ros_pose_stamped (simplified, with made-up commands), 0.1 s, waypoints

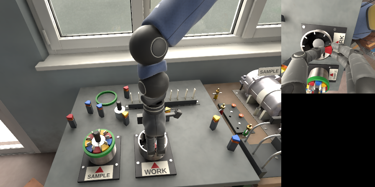R 552 -88 84, -2 0 -100, -89 46 2, 15, tips 0 -20 175, 15 18 177, -15 18 177. Base. Camera 281 110 593, 67 -39 -63, -53 -85 -4
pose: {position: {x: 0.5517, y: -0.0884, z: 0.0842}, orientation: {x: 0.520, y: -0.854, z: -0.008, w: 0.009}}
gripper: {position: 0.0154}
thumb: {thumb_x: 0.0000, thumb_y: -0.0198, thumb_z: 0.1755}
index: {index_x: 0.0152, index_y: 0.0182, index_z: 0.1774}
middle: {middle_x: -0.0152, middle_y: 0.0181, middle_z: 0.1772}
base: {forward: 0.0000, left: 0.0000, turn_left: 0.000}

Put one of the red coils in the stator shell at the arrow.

pose: {position: {x: 0.5513, y: -0.0886, z: 0.0831}, orientation: {x: 0.516, y: -0.857, z: -0.006, w: 0.008}}
gripper: {position: 0.0015}
thumb: {thumb_x: 0.0000, thumb_y: -0.0138, thumb_z: 0.1735}
index: {index_x: 0.0152, index_y: 0.0127, index_z: 0.1759}
middle: {middle_x: -0.0152, middle_y: 0.0126, middle_z: 0.1757}
